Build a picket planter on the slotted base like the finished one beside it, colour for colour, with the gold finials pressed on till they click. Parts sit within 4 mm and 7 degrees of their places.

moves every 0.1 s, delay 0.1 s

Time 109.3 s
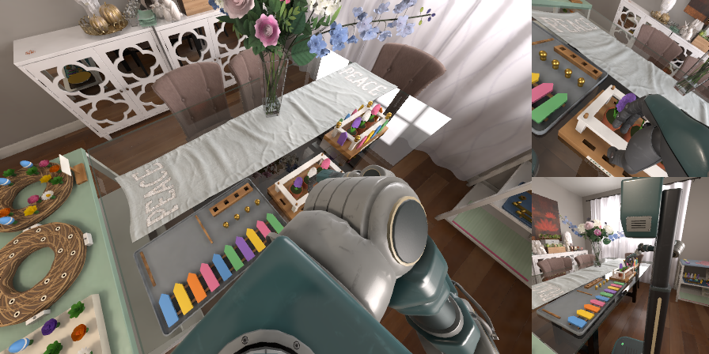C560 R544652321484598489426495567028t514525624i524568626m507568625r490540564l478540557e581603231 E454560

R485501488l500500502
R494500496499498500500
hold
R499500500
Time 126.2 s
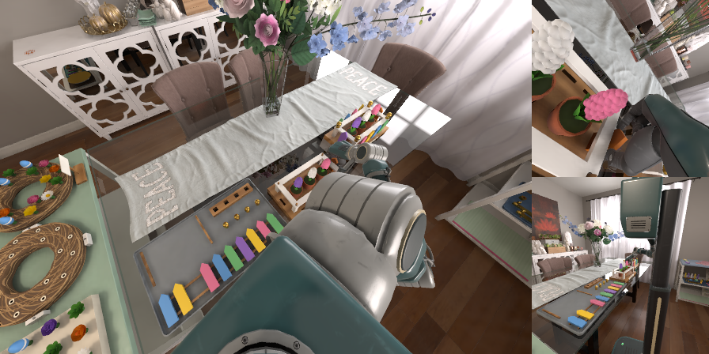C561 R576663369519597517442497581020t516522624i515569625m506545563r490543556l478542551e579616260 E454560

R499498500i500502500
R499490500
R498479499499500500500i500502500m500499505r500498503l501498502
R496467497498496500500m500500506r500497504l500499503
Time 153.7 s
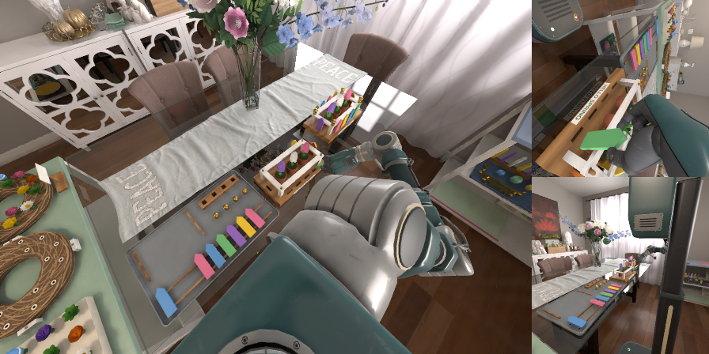C561 R562654358467572561423518438018t515525624i515569626m506545563r490543556l478542551e590604265 E454560

Rm500499502r500500502l501499502
hold
hold
R499506500502499501500
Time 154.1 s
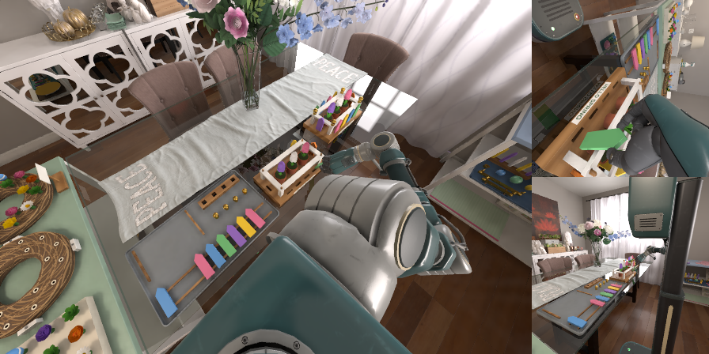C561 R561654358468572561423518438018t515524624i515569626m506544565r490543558l479541553e590605266 E454560

R498513501504497504500
R498515500
R499511499
R501507497501500500500
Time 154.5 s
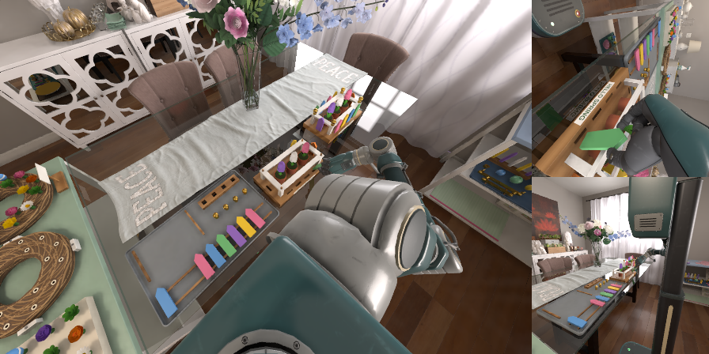C561 R561659358463569563425517437018t515524624i515569626m506544565r490543558l479541553e588607266 E454560

R502504495500500500500
R499500498496501496500
R494496503491501492500
R489494508488502489500
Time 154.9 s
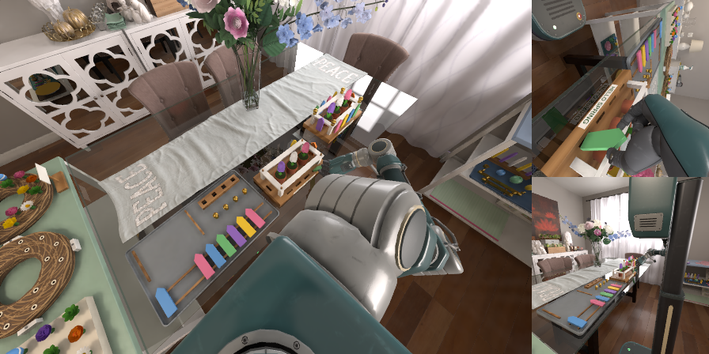C560 R561660358467574559425518436018t515524624i515569626m506544565r490543558l479541553e589606268 E454560

R486495509486502487500
R485496510485502487500
R485496510485502488500
R491498511486501493500
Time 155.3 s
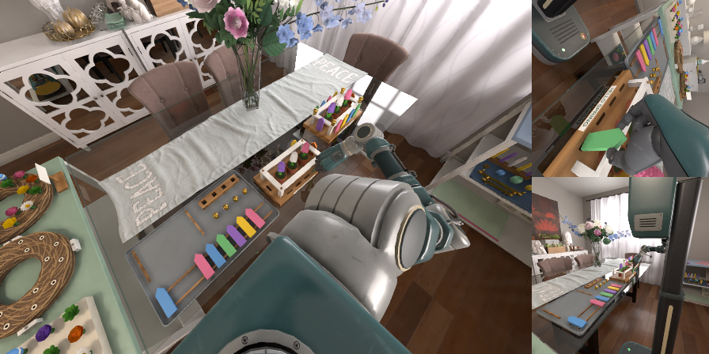C561 R556659361483589543426517435018t515524624i515569626m506544565r490543558l479541553e592601280 E454560

R498501511487500499500
R504503511488500505500
R507504509489500509500
R507505506493500508500
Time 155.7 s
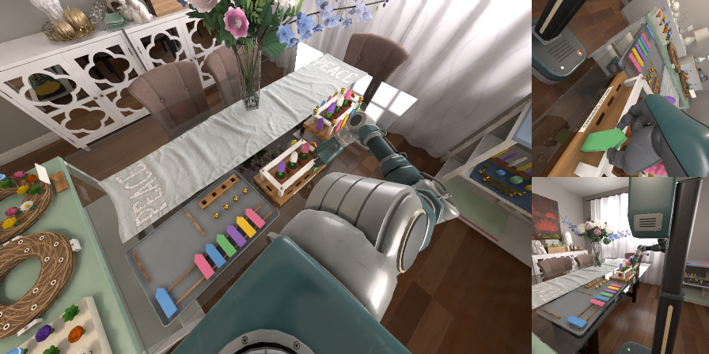C561 R557660365479594526426502433018t515524624i515569626m506544565r490543558l479541553e589599293 E454560

R504506503497500504500
R501506501499500501500
R500504500
R500502500
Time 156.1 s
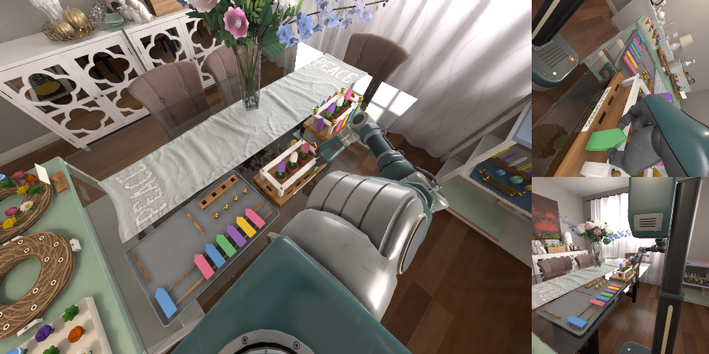C561 R558663366475594523426497433018t515524624i515569626m506544565r490543558l479541553e588600296 E454560

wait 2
Rt501506499i501494499m500500501
R499500499499500499500t500502500i500498500
Rt500499500i500501500m500500499
R499500499498500499500t500499500i500501500m500500499
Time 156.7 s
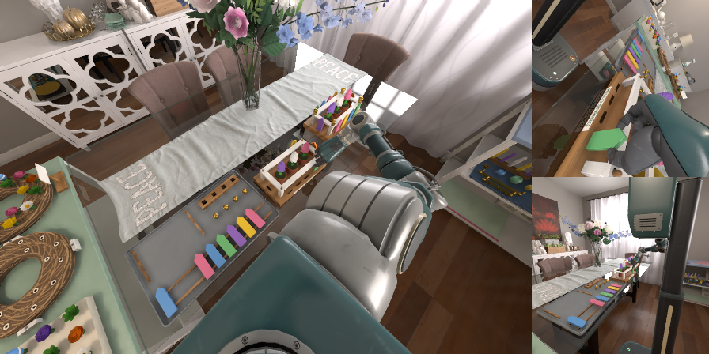C561 R558663366476594522426497433018t515523624i515569626m506544565r490543558l479541553e588599296 E454560

Rt500498500i500502500
R499498500499500499500t500498500i500502500
R499490500t500497500i500503500
R498481499500500499500t500499500m500500503r500500502l500499502e506491501
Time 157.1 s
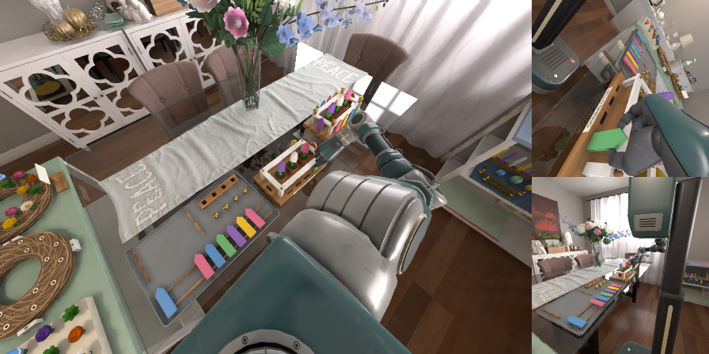C561 R558663366477595521426497433022t514521624i515572626m506544564r490543558l479541553e588599297 E454560

R491472494498500497500m500499505r500498503l500500503
R480469488495500495500m500500506r500498504l500499503
R466475480493499493500i500500499m500500506r500500502l500500503
R456485473492499492500m500500502r500500502
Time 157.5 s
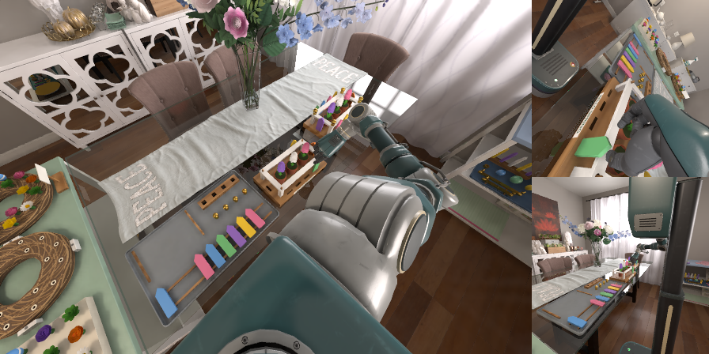C561 R553652363482597516426498433023t514521624i515574626m506544570r490541561l479540556e591595296 E454560

R450495469491499491500m500500502r500500502l500500502
R449500469491499491500m500500502
R449505470491499492500r500500502l500500501e493501515
R450507470491499492500i500499500m500500502r500500502l500500501
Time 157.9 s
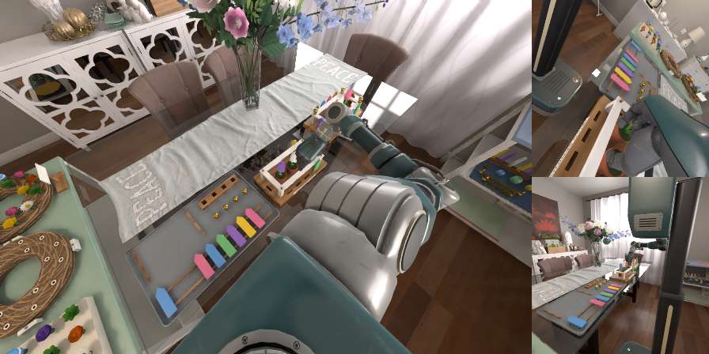C561 R533650351495600504427499432023t514521624i515574625m506543573r490541564l478540558e589596299 E454560

R450510469491499492500
R450512470492499492500
R450514470492499492500r500499501l501499501
R451515471491499492500
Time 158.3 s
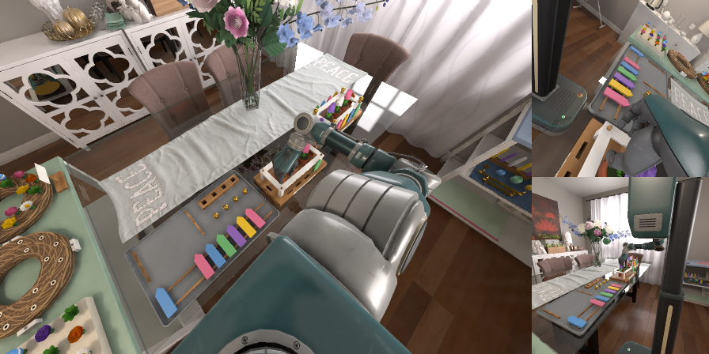C561 R513654338507599492428500431023t514521624i515573625m506543574r490541565l478540559e582599307 E454560

R452517471491499492500
R453519471492499492500
R456519473493499493500
R461519476493500494500
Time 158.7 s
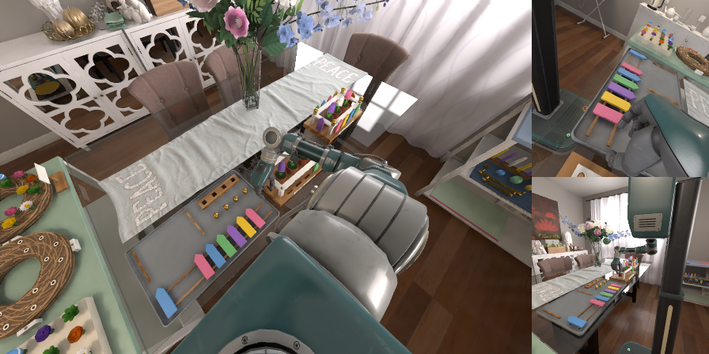C561 R494662325520596480429500430023t514521624i515573625m506543574r490540566l479539560e566610312 E454560

R468519480494500494500
R474519483495499495500
R482518487496499496500
R488517491497500497500
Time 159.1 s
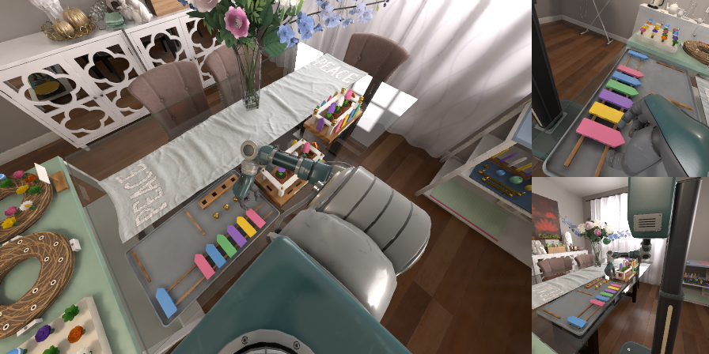C561 R482670318528592472430500429023t514521624i515573625m506543574r490540566l479539560e553617312 E454560

R495510496
R498503498
hold
R501500499
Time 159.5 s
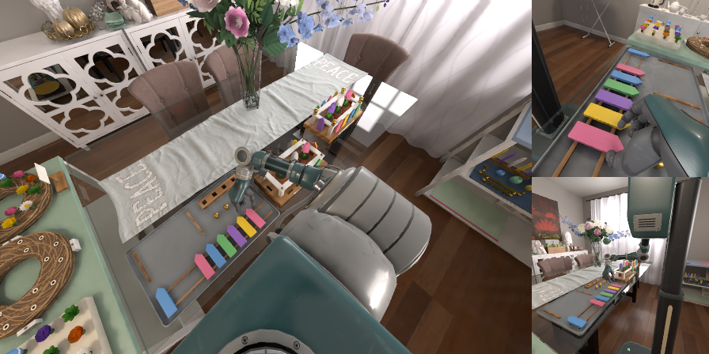C561 R480673316530591470429500429023t514521624i515573625m506543574r490540566l479539560e550618312 E454560

R500502499
R500510499
R500518498500499500500
R500521497
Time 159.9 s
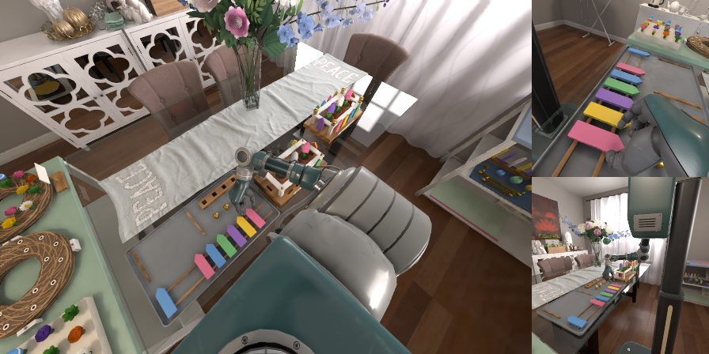C561 R480676316530591470429500429023t514521624i515573625m506543574r490540566l479539560e549619311 E454560

R499517497
R500510498
R500503499
hold
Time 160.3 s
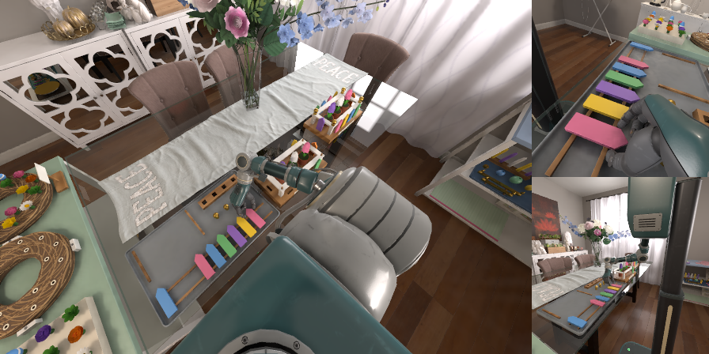C561 R480682316530591470430499429022t514521624i516572625m506543574r490540566l479539560e548620311 E454560

hold
Rt500505500i499497501
hold
Rt500505500i499496500
Rt501500500i500498500
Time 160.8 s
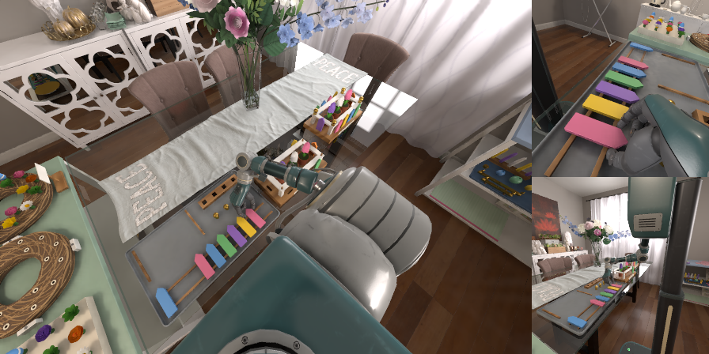C561 R480681316530591469430499429018t514524625i515571626m506543574r490540566l479539560e547620311 E454560

Rt501501499i500497499m500500499r500500499
Rl500500499
R500498498t500501500
R500495498500500499500m500500499r500500499
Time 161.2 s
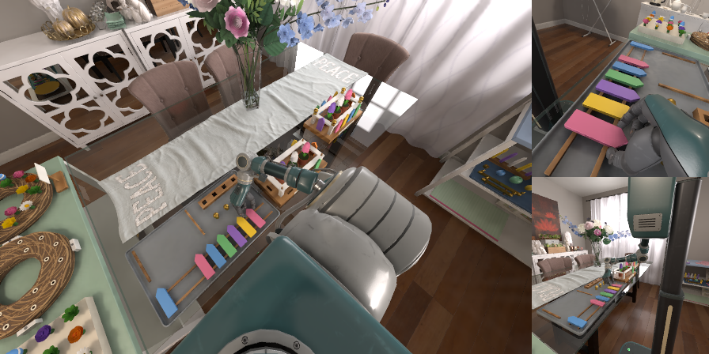C561 R480682316530591470430500429018t515524624i515570625m506543573r490540565l479539559e548620310 E454560

R501492498499500498500i500499500l500500499
R502489498498500497500t499502500e498500500
R503487497497500497500
R503485495497500497500
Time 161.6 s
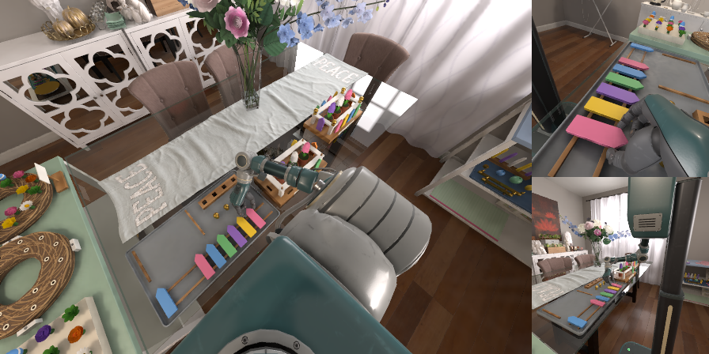C561 R480679315533589468430500429019t515523625i515571625m506543573r491540565l479539558e548620310 E454560

R505485494497500497500
R505485494497500497500
R505487494497500497500
R503490495498500498500
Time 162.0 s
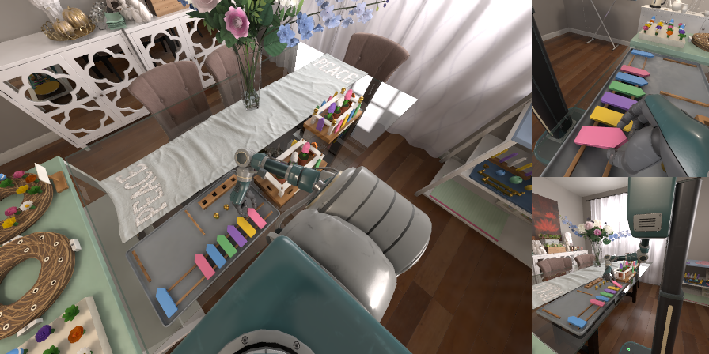C561 R482673313536586464430500429018t514524625i515571625m506543573r491540565l479539558e549619311 E454560

R502494496
R501497498499500499500
hold
hold
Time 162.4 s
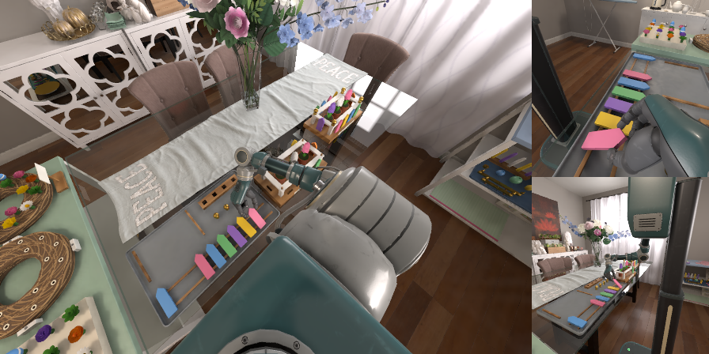C561 R483670312538585463430500429018t514524625i515571625m506543573r491540565l479539558e550619311 E454560

hold
Rt501505499i501495499m500500499r499501499l500500499
R500497498t501506499i501494499m500500497r500501498l500501498
R499487499501500501500t501507499r500500497
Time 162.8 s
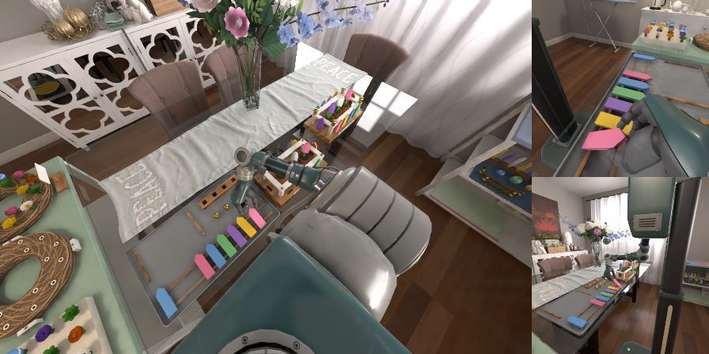C561 R483670312538585463430500429017t514524624i516570625m506543572r490541564l479539557e550619311 E454560

R498475501502500501500i500494499m500500497r500500497l501501498
R496463506505500501500m500500497r500500497l500501498e509484518
R493457512508500502500m500500497l500500498e508479524
R495455522510500503500r500501498e506477525
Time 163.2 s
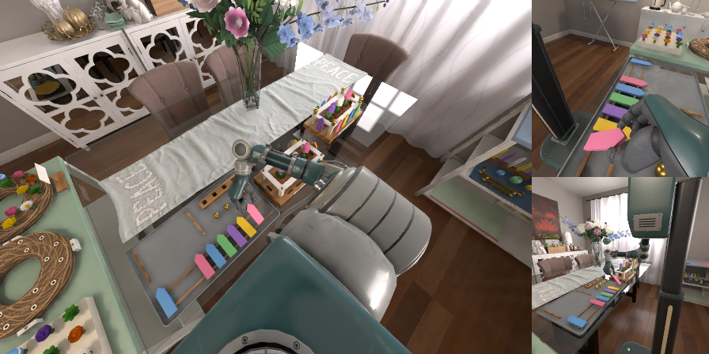C561 R482657315536588469430503429017t515525625i515570625m506544568r490541560l478541555e553613317 E454560

R497458530510500503500m500501498l500500499e506473527
R502464539510500503500e507471527
R507471544510500503500
R511478547510500504500
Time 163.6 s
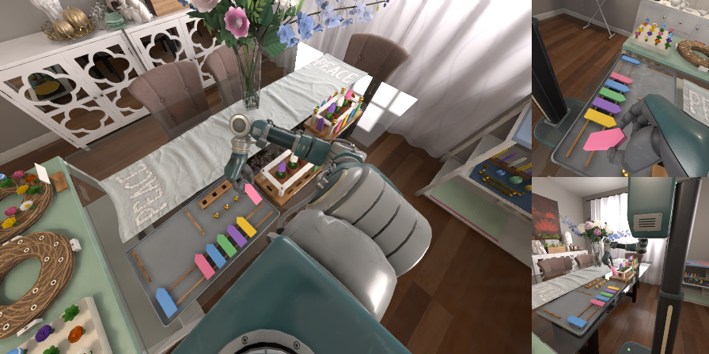C561 R482642331532593482430510429017t515525625i515570625m506545566r490541559l478541554e555603327 E454560

R513483549510500504500
R515489550511500503500
R516493550511500503500
R518497550509500502500
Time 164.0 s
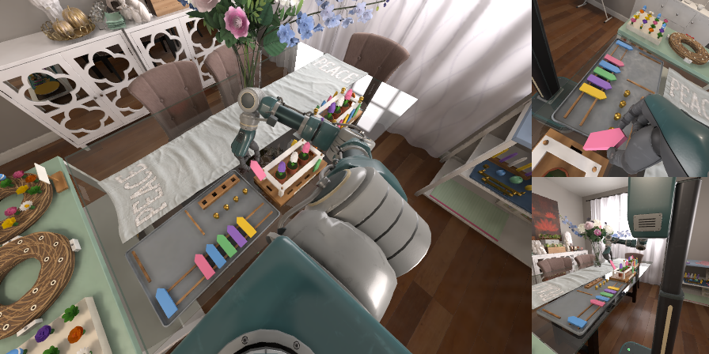C561 R488637353527596496429517432017t515525625i515570625m506545566r490541559l478541554e557595331 E454560

R520500550506500502500t500506498
R521504549i501493499
R522506548t500508498i501492499r500501499l501500499
R524510546t500509498i501491498m500500499r500501498l500501498
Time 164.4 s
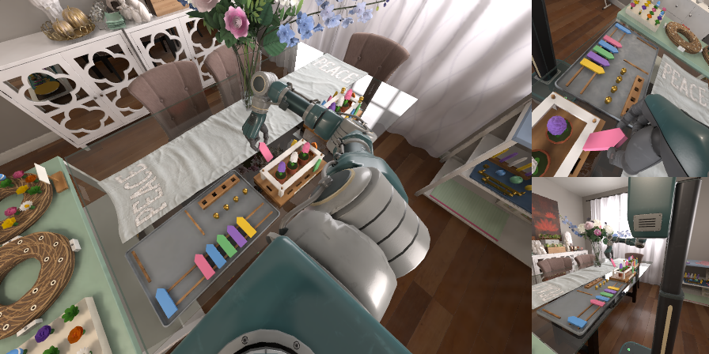C561 R496638374525597500428519433017t514525624i515570625m506545566r490542559l478541553e555592335 E454560

R525513543t501510498i502490498m500500498
R526516536t501512497i502488497r499501498
R525518528t501513497i502487497m500500498l500500499
R523520514
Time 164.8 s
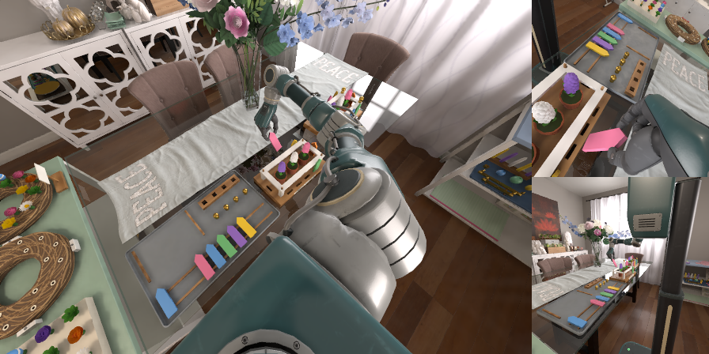C561 R506644389525597500428519433017t514525624i516569625m506545564r490543557l478542552e550590338 E454560

R520521501
R516519493t502511498i501490498
R511515490t501507499i500494499
R505508492501500500500t501506499i500495499m500500501l501500501
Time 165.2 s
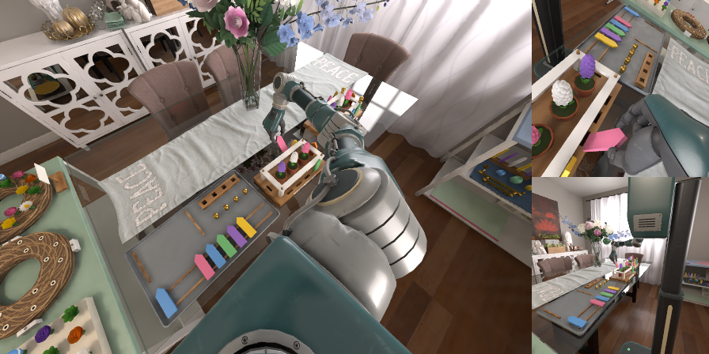C561 R514653390525597501429519433017t514525624i516570626m506545563r490543556l478542551e551591337 E454560

Rt501505499m500500502r500499501
hold
Rm500500502r500499502l501499501
R500500498
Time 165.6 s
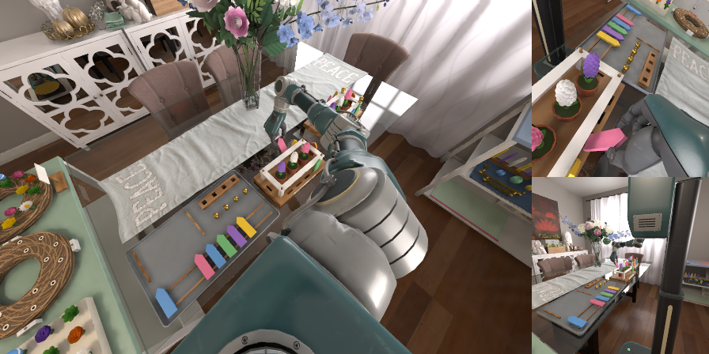C561 R514654389525597501429520433017t515525624i515570626m506545565r490542558l478541552e552591336 E454560

R500506497498501499500
R500511495497502499500
R499512496498502499500
R499509498
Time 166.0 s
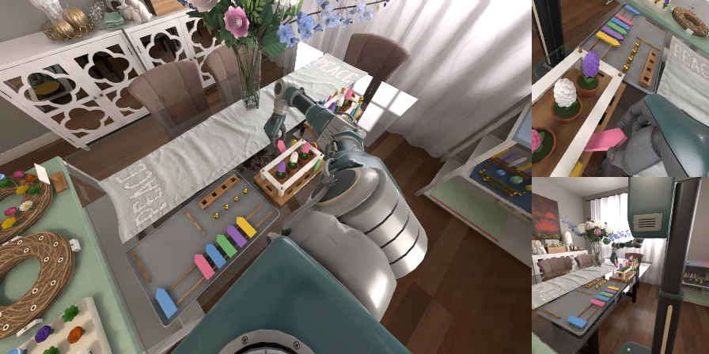C561 R514657389526597498428518433017t515525624i515570625m506544566r490542559l479541553e550592336 E454560

R497506501
R496503501501500501500
R499500497505499505500
R505497491510498509500
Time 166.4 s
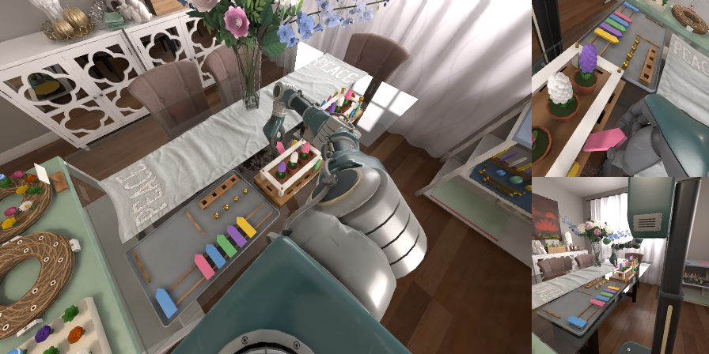C561 R513660389524597500427518434017t515525624i515570625m506544566r490542559l479541553e550593335 E454560

R510496486513498512500t500507499i501493499
R511496484514498513500t500508498i501492498r500501499
R510497483514498513500t500509498i501491498m500500499l500501499
R509498485513499513500t500508498i501492498m500500498r500501498
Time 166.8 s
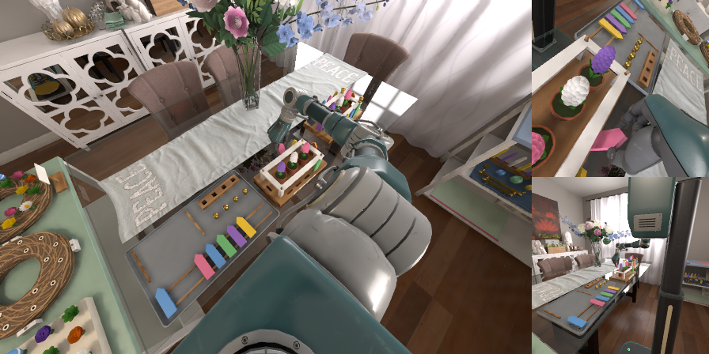C561 R516658385507598520426518435017t514525624i515569625m506544566r490542558l479541553e570591326 E454560

R510500491507499513500t501506499i501495499m500500499r500500499
R512502498500499514500r500500501l500500501
R512505504495500513500m500500501
R510506506492500511500i500494499
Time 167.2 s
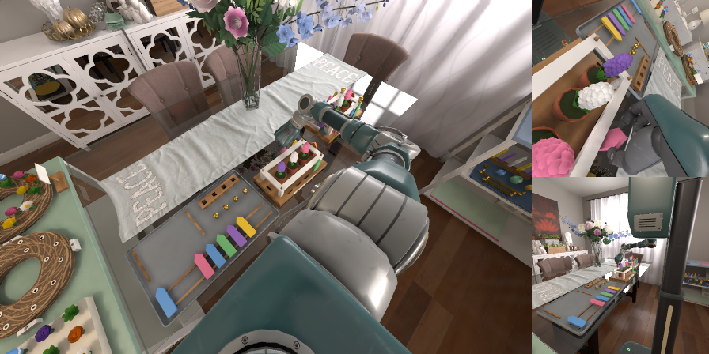C561 R520659384488596523424506435017t514525624i516570625m506544565r490542558l478541553e576592321 E454560

R506506504493500507500
R504506502
R503506499499500501500
R502504498
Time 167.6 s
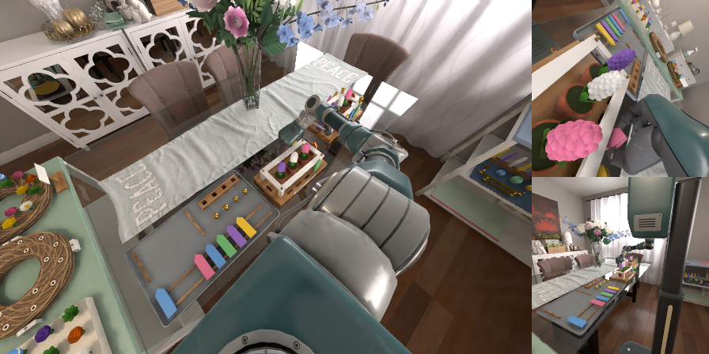C561 R522662385482597517424497435017t514525624i515570625m506545565r490543559l478541553e573594322 E454560

hold
hold
R500500499500500499500t500503500i500497500
R500500499499500499500t501500500i501500500
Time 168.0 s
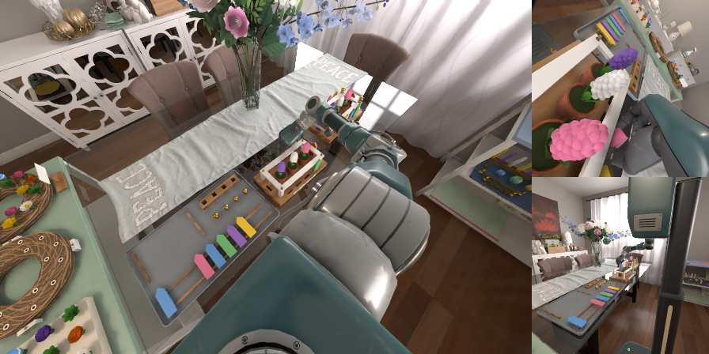C561 R522663385481597517424497435017t514525624i515570625m506545565r490543559l478541553e572595322 E454560

R500500499499500499500t500499500i500501500
R500500499499500499500t500498500i500501500
R500500498499500498500t500498500i500502500
R500497498
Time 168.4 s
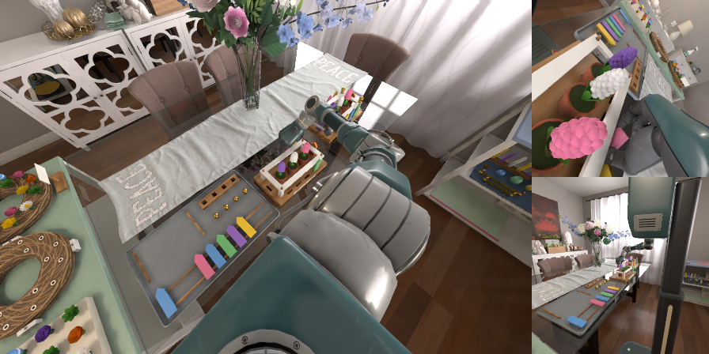C561 R522663385483597515424497435020t514523624i515572626m506545565r490543559l478541553e571595323 E454560

R499489498499500499500
R498481497t500499500
R492477488m500499504r500500502l500500502e513488497
R484479476m500500506r500500503
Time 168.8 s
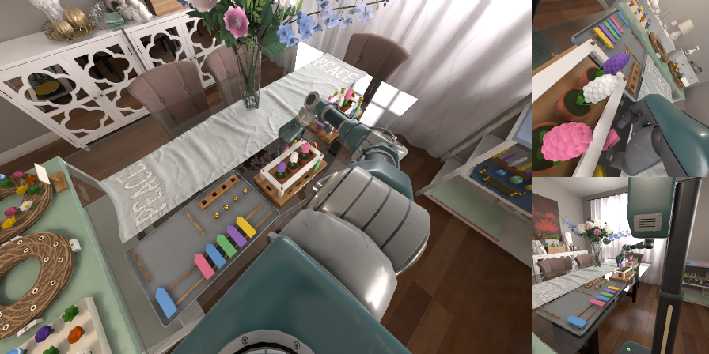C561 R520657384484598514424497435022t514522624i515573626m506544566r490542559l478541553e574592322 E454560

R475484464t501499500m500499507r500498505l501498503
R469492456m500500505l501498504
R466497452r500498503l500499502
R465500452m500500502r500500502l500500502
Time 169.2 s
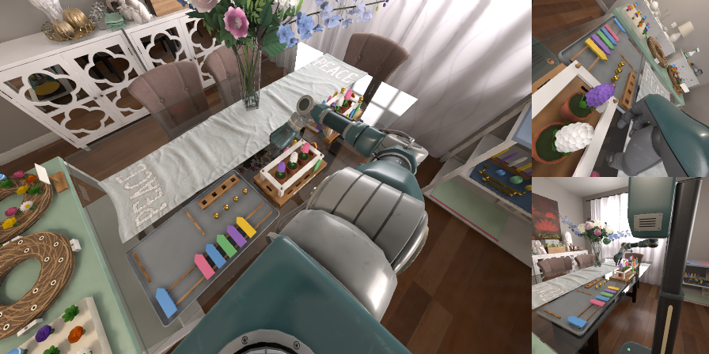C561 R509653368484598515424497435022t515521624i515573626m506544573r490540564l478539557e581591316 E454560

R465501453r500500502l500500502e506505489
R466502453e503505492
R466503452499500500500
R466504452498500499500
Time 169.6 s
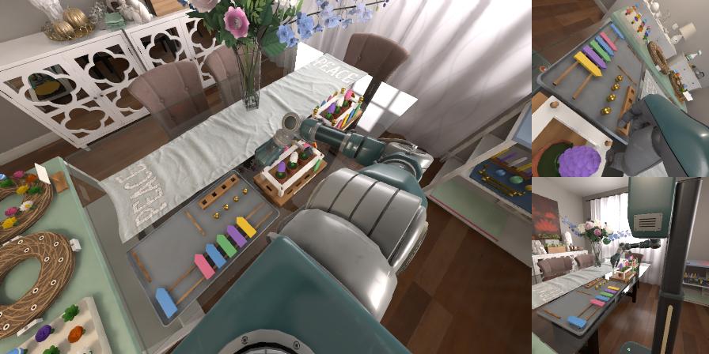C561 R494654348485598514424497435022t515521624i515573626m506543574r490540566l478539559e582593313 E454560

R465505454495499496500
R465505455493498493500
R464506455491498492500
R464507454491499491500
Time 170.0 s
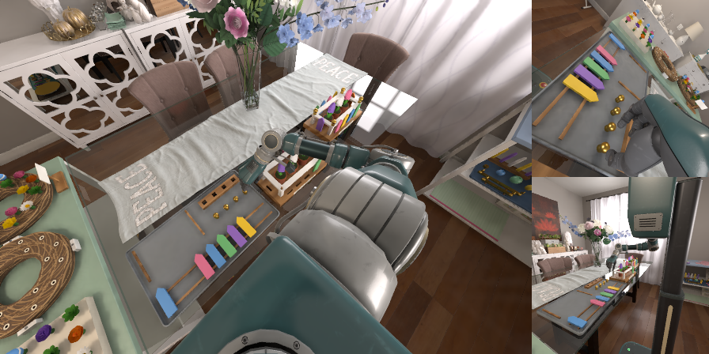C561 R480656329493600505425498434022t515521624i515573626m506543574r490540566l478539559e574601315 E454560

R464507454491499491500
R465507454491498491500
R465509455490498491500
R465510455490499491500
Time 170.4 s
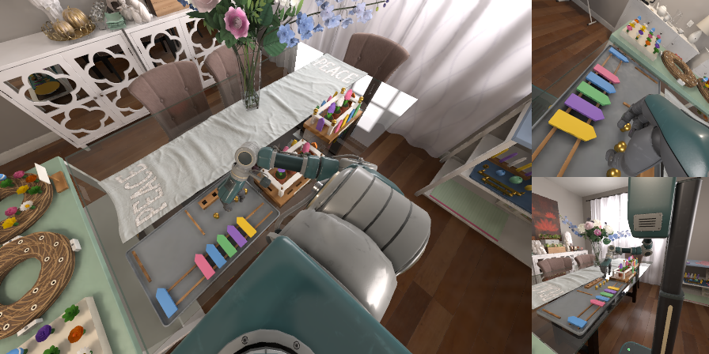C561 R466660310506599492426499433022t515521624i515573626m506543574r490540566l478539559e557612315 E454560

R465511455491499491500e455526489
R467512456491498491500e455524486
R469513459492498492500
R472513464493499493500
